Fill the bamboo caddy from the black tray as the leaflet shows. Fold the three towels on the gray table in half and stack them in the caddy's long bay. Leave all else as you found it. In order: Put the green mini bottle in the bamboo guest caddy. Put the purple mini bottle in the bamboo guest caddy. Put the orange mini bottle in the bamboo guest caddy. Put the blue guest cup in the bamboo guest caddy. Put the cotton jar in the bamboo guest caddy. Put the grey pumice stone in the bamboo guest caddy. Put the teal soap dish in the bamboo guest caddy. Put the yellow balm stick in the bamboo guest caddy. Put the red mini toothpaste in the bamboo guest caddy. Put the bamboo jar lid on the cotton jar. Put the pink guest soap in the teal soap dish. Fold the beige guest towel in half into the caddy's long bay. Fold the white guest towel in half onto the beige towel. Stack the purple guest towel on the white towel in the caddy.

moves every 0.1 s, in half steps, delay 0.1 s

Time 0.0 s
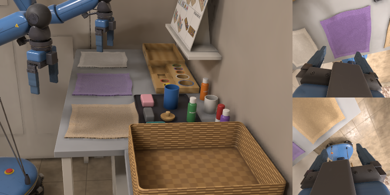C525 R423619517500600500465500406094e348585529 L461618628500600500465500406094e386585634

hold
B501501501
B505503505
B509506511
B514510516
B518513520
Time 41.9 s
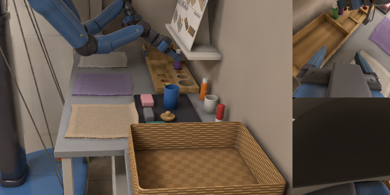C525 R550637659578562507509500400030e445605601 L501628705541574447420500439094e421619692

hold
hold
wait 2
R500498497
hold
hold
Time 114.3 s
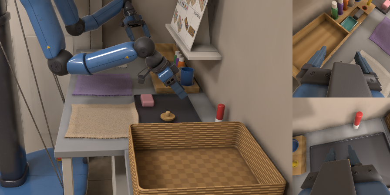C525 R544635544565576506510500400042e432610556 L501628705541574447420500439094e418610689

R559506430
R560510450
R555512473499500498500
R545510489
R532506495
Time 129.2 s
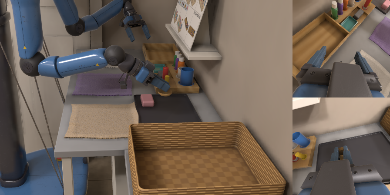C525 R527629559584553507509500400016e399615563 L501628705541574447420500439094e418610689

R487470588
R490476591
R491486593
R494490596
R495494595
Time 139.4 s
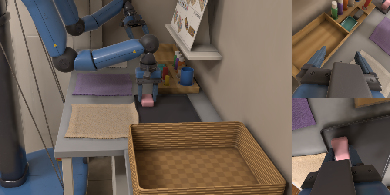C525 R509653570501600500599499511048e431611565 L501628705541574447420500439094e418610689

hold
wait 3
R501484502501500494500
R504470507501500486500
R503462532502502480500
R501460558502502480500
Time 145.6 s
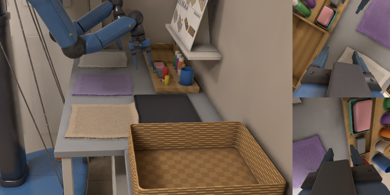C525 R503643635520598502597480509055e431607586 L484634677530590469410517460073e398615672

R453500409499500498500 L474516412517510502496
R455498408500500497500 L477516413517510502500
R456500409500500497497 L477514413517512502496
R458500411 L476514411517512502500
R456500409499500498500 L476514411517510502496
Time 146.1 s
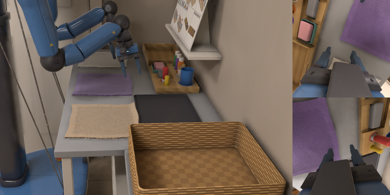C525 R491643610523597502597477509055e413614569 L477638653526595483406521472065e389615670

R455502410 L477514413516510500500
R452504413499500498500 L477514413516510500496
R450510417 L477516413516510500500
R448518421499502498500 L477518410514510501496
R451522431 L479522411511508501500
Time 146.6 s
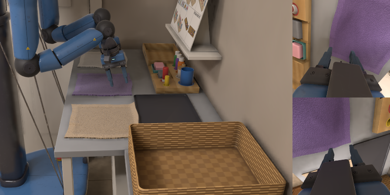C525 R477645586524597502597476509052e392614559 L471643628525597496404524485053e393615670

R458520446 L480522413508506501500
R470514460 L483520423507506502500
R480508472 L488518438504504502497
R490504485 L492514455503502500500
L493508469503502500500
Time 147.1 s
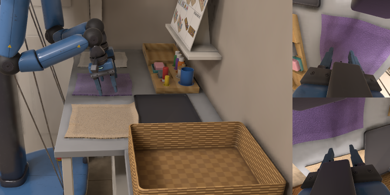C525 R469649576524597502597476509052e380612558 L467648609525597502404525491050e400615663

L496504485
hold
hold
hold
hold
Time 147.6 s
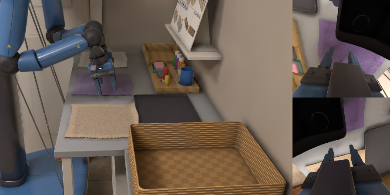C525 R469649576524597502597476509052e380612558 L466649607524597502403525491050e400614662

L500498500
R500492500e500490500 L500490500e500490500
R500476500e500476500 L500476500e500476500
R500462500e500464500 L500462500e502464499
R498460501e500460500 L500460500e500460500
R498466501e499464498 L500468500e500464500
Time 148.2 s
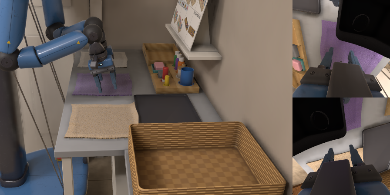C525 R469643576524597502597476509052e380605557 L467642607524597502403525491050e400608662

R500482500e499478498 L500482500e500480500
hold
L500500500
hold
hold
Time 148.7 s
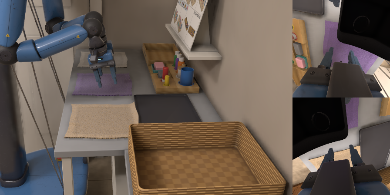C525 R469639576524597502597476509052e380603557 L467639607524597502403524491050e400605662

hold
B500497500
B499490500
B498480500
B498471500
B497463500
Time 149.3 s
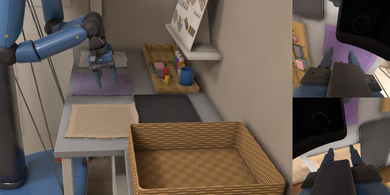C525 R469639569524597501597476509052e380603550 L467639600524597502403524491050e400605654

B497457500
B496453500
B496451500
B496452500
B497453500
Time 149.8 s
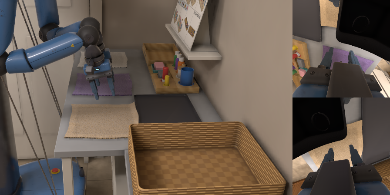C525 R470639542524597502597476509052e380603524 L467639573524597502403525491050e401605628

B497455500
B497460500
B497466500
B498474500
B498483500
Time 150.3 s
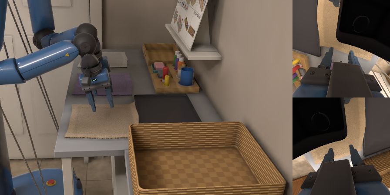C525 R470640520524597502597476509052e380603503 L467639551524597503403525491050e401605607

B499493500
hold
hold
hold
hold
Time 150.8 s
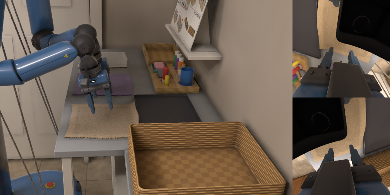C525 R470639520524597502597476509052e380603501 L467639551524597502403524491050e401605605

hold
B500500500
hold
hold
hold
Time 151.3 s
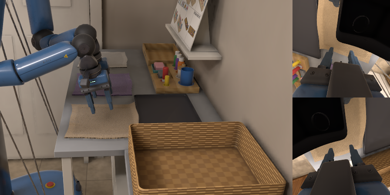C525 R470639520524597502597476509052e380603501 L467639551524597502403525491050e401605605

hold
R500510497501500507500 L500510497501500507500
R501524494500500516500 L501524494499500514500
R501538494498500523500 L502538493496500524500
R503544495497500528500 L503548495497500528500
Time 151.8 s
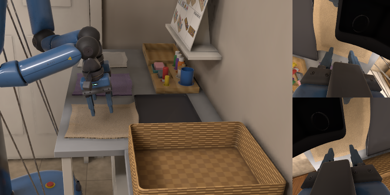C525 R470644519514599501599486509052e385604503 L467644550514599501401514491050e404604604

R503544495498500525500 L502546496499500524500
R500538497498500517500 L500540497498500517500
R497528500 L499528498
R497520500500500503500 L497520500500500503500
R497514500 L497514500
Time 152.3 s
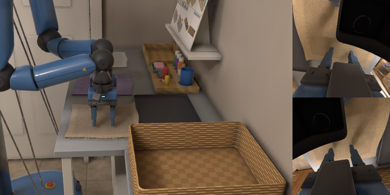C525 R470654518500600500600500509052e392605504 L467654549500600500400500491050e408604601

R500510500 L500510500
R502510499 L502508499
R500510500 L500508500
L500506500
R500502500500500500497
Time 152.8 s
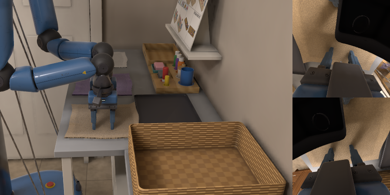C525 R470656518500600500600500509052e392605504 L467656549500600500400500491050e407604601

hold
hold
R500502500500500500509
hold
hold
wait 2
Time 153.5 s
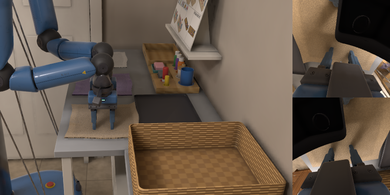C525 R470656518500600500600500509050e392605504 L467656549500600500400500491050e407604601

hold
R500504500 L500504500
R500506500 L500506500
R500506500
L500506500
hold
hold
hold
R500506500500500500495 L500506500500500500495
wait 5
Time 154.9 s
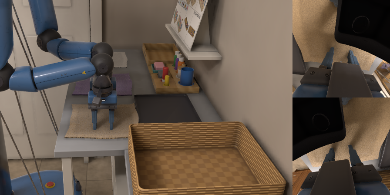C525 R470656518500600500600500509046e392605504 L467656549500600500400500491046e407604601

R500506500501500502495 L500506500500500500495
hold
R500506500500500500500
hold
R500506500500500500494 L501506502500500500494
hold
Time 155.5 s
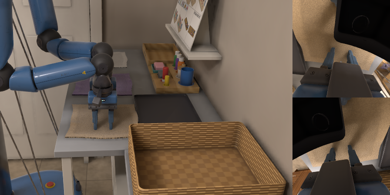C525 R470656518500600500600500509037e392605504 L467656549500600500400500491037e407604601

hold
hold
R500506500500500500495 L501506502500500500495
hold
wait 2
R500506500498500501494 L500506500501500502495
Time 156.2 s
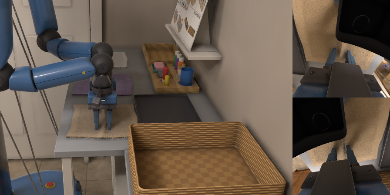C525 R470656518501600500600499509033e392605504 L467656549500600500400500491033e407604601

hold
L501506502500500500500
hold
R500506500501500502495 L500506500500500500494
hold
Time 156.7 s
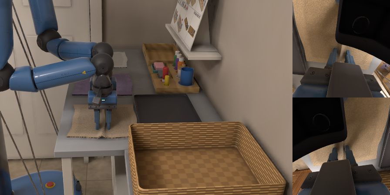C525 R470656518500600500600500509024e392605504 L467656549500600500400500491024e407604601

R500506500500500500500
hold
R500506500500500500494 L500506500500500500495
hold
hold
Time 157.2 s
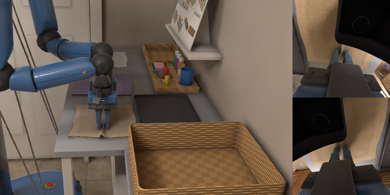C525 R470656518500600500600500509019e392605504 L467656549500600500400500491019e407604601

hold
R500506500500500500495 L501506502501500502494
hold
hold
hold
R500506500501500502495 L500506500500500500496
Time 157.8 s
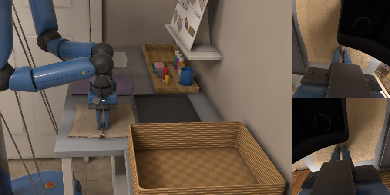C525 R470656518501600500600500509015e392605504 L467656549500600500400500491014e408604601

hold
L500506500500500500497
hold
R500506500500500500496 L498506501500500500497
hold
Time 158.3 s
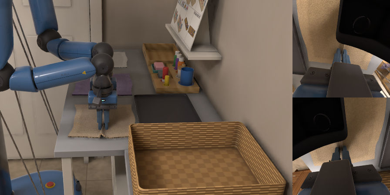C525 R470656518500600500600500509008e392605504 L468656549501600500400501491005e407604601

hold
hold
hold
L498506501501500502490
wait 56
R497494500 L498494501
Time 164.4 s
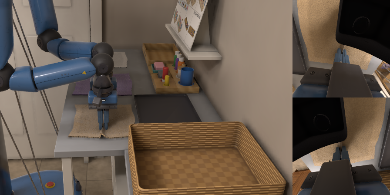C525 R470656518500600500600500509008e392605504 L468656549500600500400500491005e408604601

R497478500 L498478501
R499460498 L498460501
R500446500 L498446501499498498500
R501442502499500496500 L501442502501498494500
R503442500501500489500 L503442503501500489500
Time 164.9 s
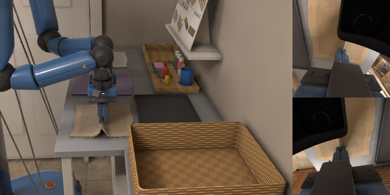C525 R470647518501600500600499509006e393605505 L467647549501600500400501490005e408604601

R504446499502500483500 L504446502502500483500
R506452501501500479500 L506452501503500479500
R508454501502500477500 L508454501504500476500
R511456501502500477500 L510456502502500477500
R517460502501500479500 L517460502502500477500
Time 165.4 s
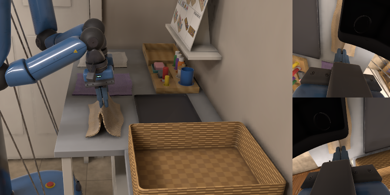C525 R472632518519598502598481509006e388604503 L469632549519598502402519491004e405604601

R524464501501500479500 L525464502502500477500
R530468501502500477500 L528466503502500477500
R530468501502500477500 L528468503502500477500
R525472502502500480500 L525472502503500479500
R520476502502500483500 L521476503502500483500
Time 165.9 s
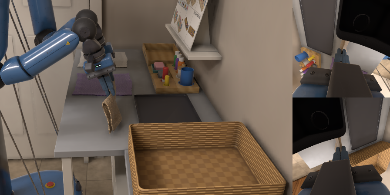C525 R479623519539592504592461508006e386604503 L476623550538592503408539491004e405604601

R514482501500500487500 L515482503500500487500
R510488500501500492500 L510490502501500492500
R506494501 L506496501
hold
L500500500502500499500
